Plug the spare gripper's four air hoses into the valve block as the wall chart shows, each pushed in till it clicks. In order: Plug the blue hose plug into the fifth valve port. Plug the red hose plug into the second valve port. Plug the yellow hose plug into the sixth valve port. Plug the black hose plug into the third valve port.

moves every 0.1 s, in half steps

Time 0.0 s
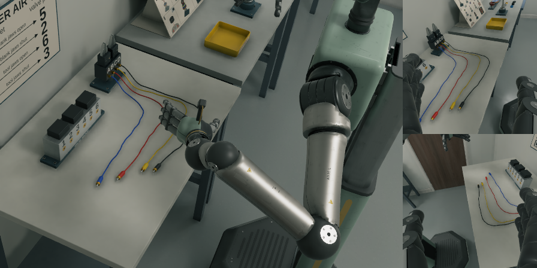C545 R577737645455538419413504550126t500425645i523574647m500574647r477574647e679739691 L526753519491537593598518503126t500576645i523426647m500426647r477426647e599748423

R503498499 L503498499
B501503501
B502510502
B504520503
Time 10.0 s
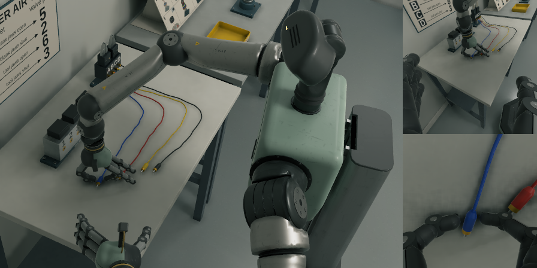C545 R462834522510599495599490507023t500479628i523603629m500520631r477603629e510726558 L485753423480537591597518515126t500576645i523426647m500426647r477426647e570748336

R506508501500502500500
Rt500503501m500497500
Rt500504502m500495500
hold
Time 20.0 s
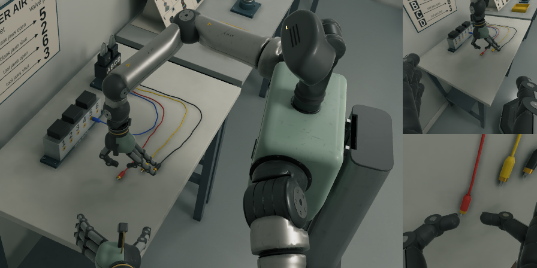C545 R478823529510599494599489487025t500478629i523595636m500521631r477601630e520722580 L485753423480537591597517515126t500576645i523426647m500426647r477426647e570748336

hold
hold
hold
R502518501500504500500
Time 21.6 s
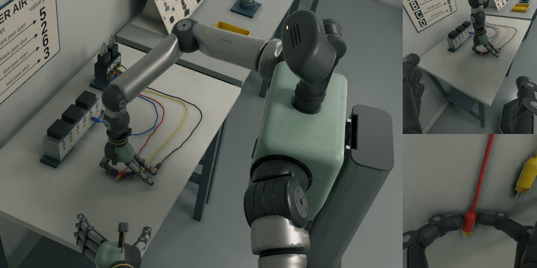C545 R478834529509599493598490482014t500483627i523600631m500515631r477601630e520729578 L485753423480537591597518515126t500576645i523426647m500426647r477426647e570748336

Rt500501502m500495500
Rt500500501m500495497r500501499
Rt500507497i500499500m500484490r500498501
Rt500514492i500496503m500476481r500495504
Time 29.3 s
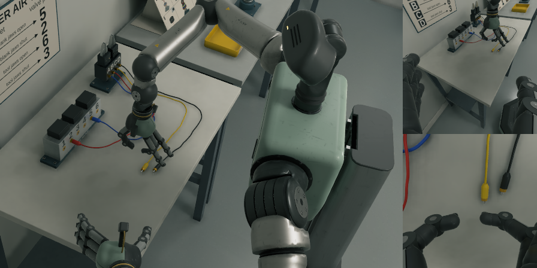C545 R490816541500600492595498469024t500478629i523603629m500520631r477596635e536716598 L485753423480537591597518515126t500576645i523426647m500426647r477426647e570748336

R541532495500448466500e453498457
R527536496499460477500e465512463
R517528498500474487500e476518474
R509512500e487510486
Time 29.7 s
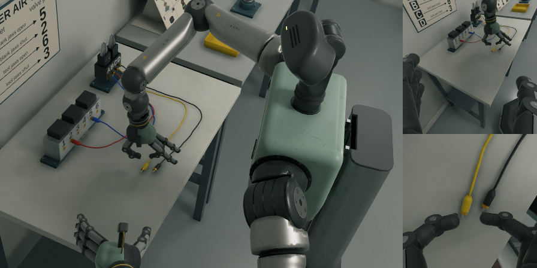C545 R495823540517598495598482495024t500478629i523603629m500520631r477596635e528717591 L485754423480537591597517515126t500576645i523426647m500426647r477426647e570748336

Re496500495
hold
hold
R502510501500502500500
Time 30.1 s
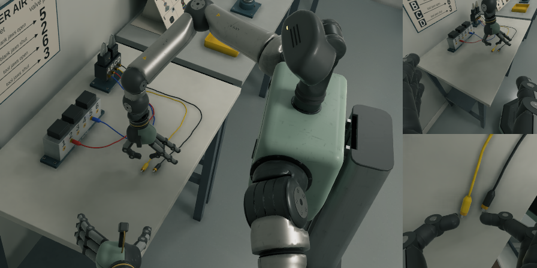C545 R495823540517598495598483495024t500478629i523603629m500520631r477596635e528717590 L485753423480537591597518515126t500576645i523426647m500426647r477426647e570748336

R502528501500504500500
R502542501500504500500
R502544501499504502500
R502538501
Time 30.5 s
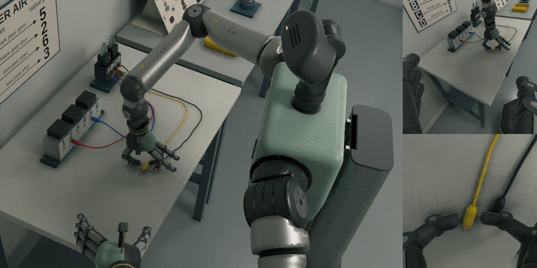C545 R495832540517598494598483492024t500478629i523603629m500520631r477596635e527722589 L485753423480537591597518515126t500576645i523426647m500426647r477426647e570748336

R504528502
R504516502
R506512501t500500502m500498500r500506494
Rt500503502m500495500
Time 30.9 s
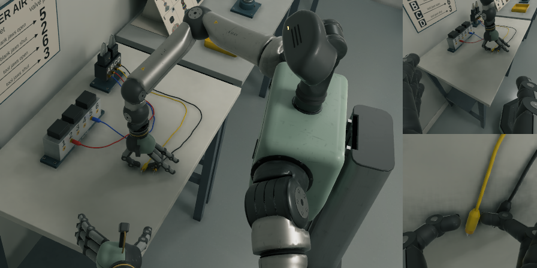C545 R495834540515599494598485491022t500480627i523603629m500520631r477597634e527724589 L485753423480536591597518515126t500576645i523426647m500426647r477426647e570748336

hold
Rt500503502m500495500
Rt500503502m500495500
Rm500495500
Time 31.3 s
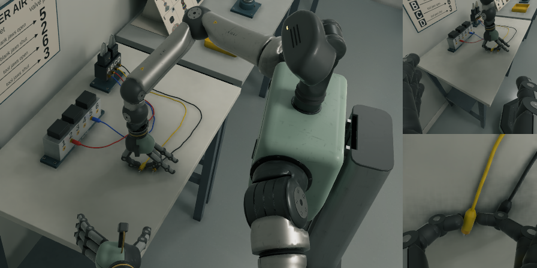C545 R494834540515599494598484492013t500483628i523603629m500514631r477598633e527724589 L485753423480536591597518515126t500576645i523426647m500426647r477426647e570748336

Rt500503501m500495500
Rt500498501m500499500
Rt500505497i500498502m500488493r500503498
Rt500512493i500495504m500478484r500499500
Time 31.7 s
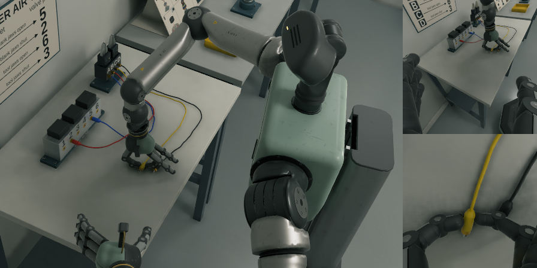C545 R494834540515599494598484492009t500484627i523602630m500511629r477599633e527724589 L485753423480536591597518515126t500576645i523426647m500426647r477426647e570748336

Rt500516491i500494505m500473479r500496503
Ri500494505m500477482r500494505
Rt500518490i500494505m500475482r500493505
Rt500517491i500494505r500493505
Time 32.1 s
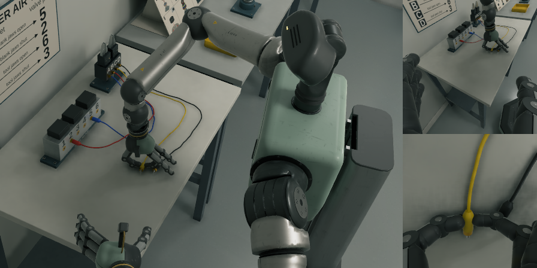C545 R494834540515599494598484492007t500485626i523595636m500510629r477592638e527724589 L485753423480537591597518515126t500576645i523426647m500426647r477426647e570748336

Rt500517491i500493505r500494504
R508502502r500494504
R507482504
R503458508498504499500t500517490i500497502
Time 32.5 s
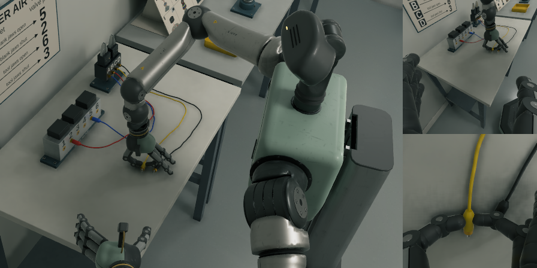C545 R495832540516599494598483491006t500486627i523589640m500510629r477586642e527724589 L485753423480537591597517515126t500576645i523426647m500426647r477426647e570748336

R492436519498522508500
R488430532497542519500e550464556
R482444543495556527500
R477462549491562529500
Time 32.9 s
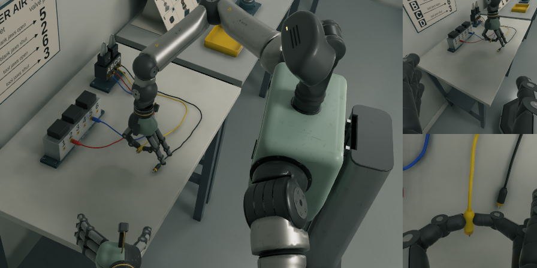C545 R491819547497599488591498459006t500486627i523587641m500510630r477585642e538717600 L485753423480536591597518515126t500576645i523426647m500426647r477426647e570748336

R472476553489566526500
R468484553485568519500
R465490554481568510500
R460494558479570505500e540508519
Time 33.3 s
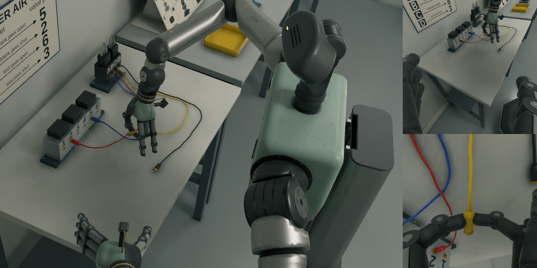C545 R482816559478596483559499419006t500486627i523587641m500510630r477585642e554719610 L485753423480537591597518515126t500576645i523426647m500426647r477426647e570748336

R459498560479570498500e524508510
R457502561476570490500e502506501
R457508556476566481500
R452510556477562474500
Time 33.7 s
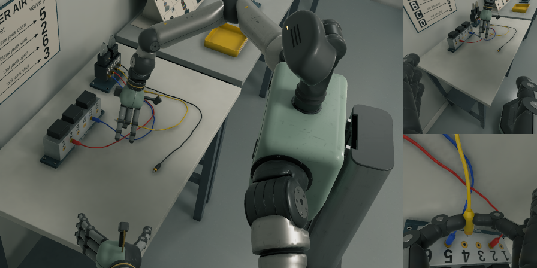C545 R473816572479595478510480403006t500486627i523587641m500510630r477585642e555721610 L485753423480537591597518515126t500576645i523426647m500426647r477426647e570748336

R451520555481560472500
R448524552484552474500
R457524538492530485500
R466520525
